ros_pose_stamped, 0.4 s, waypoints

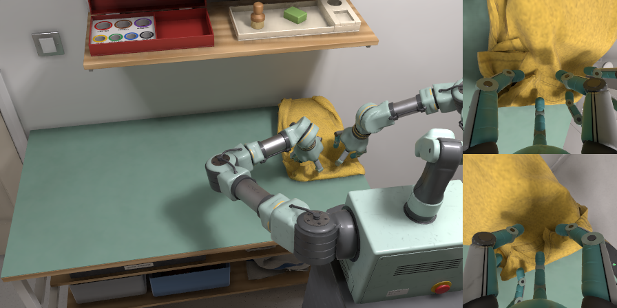R 562 -62 832, 31 12 -94, -88 -35 -33, 60, tips 0 -38 147, 33 19 147, -33 19 146. L 551 52 834, 35 -32 -88, 65 -60 48, 59, tips 0 38 147, 32 -19 147, -32 -19 147. Base. Camera -551 503 1993, 70 -11 -70, -14 -99 1
right_pose: {position: {x: 0.5618, y: -0.0623, z: 0.8318}, orientation: {x: -0.817, y: 0.552, z: -0.094, w: 0.139}}
right_gripper: {position: 0.0595}
right_thumb: {thumb_x: 0.0000, thumb_y: -0.0380, thumb_z: 0.1466}
right_index: {index_x: 0.0326, index_y: 0.0188, index_z: 0.1465}
right_middle: {middle_x: -0.0326, middle_y: 0.0190, middle_z: 0.1464}
left_pose: {position: {x: 0.5508, y: 0.0518, z: 0.8335}, orientation: {x: 0.888, y: 0.388, z: 0.098, w: 0.225}}
left_gripper: {position: 0.0589}
left_thumb: {thumb_x: 0.0000, thumb_y: 0.0376, thumb_z: 0.1468}
left_index: {index_x: 0.0325, index_y: -0.0185, index_z: 0.1465}
left_middle: {middle_x: -0.0323, middle_y: -0.0187, middle_z: 0.1468}
base: {forward: 0.0000, left: 0.0000, turn_left: 0.000}

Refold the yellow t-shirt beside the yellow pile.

right_pose: {position: {x: 0.5621, y: -0.0632, z: 0.8123}, orientation: {x: -0.817, y: 0.552, z: -0.094, w: 0.139}}
right_gripper: {position: 0.0597}
right_thumb: {thumb_x: 0.0000, thumb_y: -0.0377, thumb_z: 0.1472}
right_index: {index_x: 0.0327, index_y: 0.0190, index_z: 0.1468}
right_middle: {middle_x: -0.0328, middle_y: 0.0192, middle_z: 0.1468}
left_pose: {position: {x: 0.5519, y: 0.0520, z: 0.8140}, orientation: {x: 0.888, y: 0.387, z: 0.101, w: 0.228}}
left_gripper: {position: 0.0595}
left_thumb: {thumb_x: 0.0000, thumb_y: 0.0378, thumb_z: 0.1468}
left_index: {index_x: 0.0329, index_y: -0.0186, index_z: 0.1466}
left_middle: {middle_x: -0.0326, middle_y: -0.0188, middle_z: 0.1469}
